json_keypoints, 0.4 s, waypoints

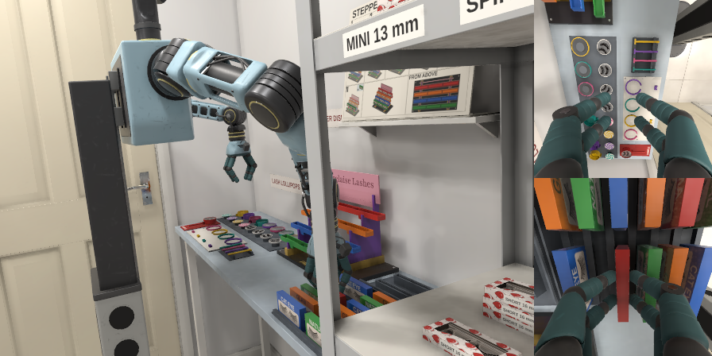R 330 -325 52, 0 0 -100, -100 1 0, 13, tips 19 -15 132, 19 15 132, -19 15 132, -19 -15 131. L 368 294 245, 1 0 -100, -100 -1 -1, 32, tips 19 24 131, 19 -24 132, -19 -25 132, -19 24 131. Base. Camera -145 -1118 451, 39 91 -14, 91 -41 -9
{"right": {"points": [329.2, -325.0, 172.0, 346.2, -325.4, 52.1, 313.0, -325.0, 52.0], "thumb": [18.7, -14.8, 131.5], "index": [18.6, 14.7, 131.5], "middle": [-18.6, 14.7, 131.5], "ring": [-18.6, -15.2, 130.9]}, "left": {"points": [367.5, 293.7, 364.6, 342.4, 293.5, 244.4, 394.3, 293.8, 244.7], "thumb": [18.6, 24.2, 130.8], "index": [18.6, -23.8, 131.5], "middle": [-18.6, -24.5, 131.6], "ring": [-18.6, 24.0, 131.3]}, "base": [0.0, 0.0, 0.000]}

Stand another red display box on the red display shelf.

{"right": {"points": [328.6, -324.2, 180.0, 339.5, -324.7, 60.1, 319.5, -324.7, 59.9], "thumb": [18.7, -3.7, 126.6], "index": [18.6, -2.4, 123.6], "middle": [-18.6, -2.3, 123.5], "ring": [-18.6, 0.0, 124.1]}, "left": {"points": [367.3, 293.6, 364.6, 342.4, 293.4, 244.4, 393.9, 293.7, 244.8], "thumb": [18.5, 24.3, 130.7], "index": [18.6, -23.7, 131.6], "middle": [-18.6, -24.4, 131.6], "ring": [-18.6, 23.9, 131.3]}, "base": [-0.6, 0.0, 0.000]}
